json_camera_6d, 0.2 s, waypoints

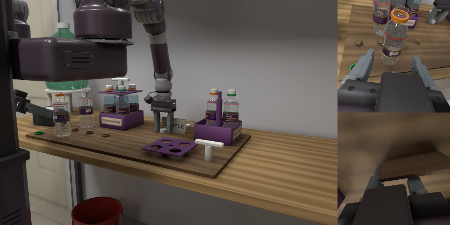R -21 65 1118, 0 98 20, 88 9 -47, 49. L -459 -3 991, 64 29 71, 71 13 -69, 80. Base. Camera 315, 0 -98 -20
{"right": {"position": [-0.021, 0.065, 1.118], "rotation": [0.481, -0.178, 0.858, 0.877, 0.093, -0.472], "gripper": 0.049}, "left": {"position": [-0.459, -0.003, 0.991], "rotation": [0.294, -0.949, 0.117, 0.710, 0.135, -0.691], "gripper": 0.080}, "base": [0.000, 0.000, 0.000]}

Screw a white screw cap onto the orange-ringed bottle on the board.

{"right": {"position": [-0.021, 0.065, 1.117], "rotation": [0.481, -0.183, 0.857, 0.877, 0.097, -0.471], "gripper": 0.025}, "left": {"position": [-0.459, -0.003, 0.992], "rotation": [0.294, -0.949, 0.117, 0.710, 0.135, -0.691], "gripper": 0.080}, "base": [0.000, 0.000, 0.000]}
